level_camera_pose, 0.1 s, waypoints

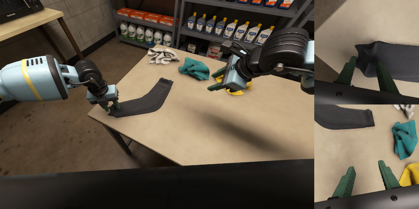R 214 326 340, -27 85 45, 37 -34 87, 48. L -212 478 325, 8 100 1, 98 -8 18, 42. Base. Head -3 54. Camera 1329, 0 81 58, 100 0 0
R553582335473585545537466587048 L447619331508600501598492518042 B500500500 E500500

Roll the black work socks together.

R554582335473585545537466586048 L447619331507600501598493518042 B500499500 E500499
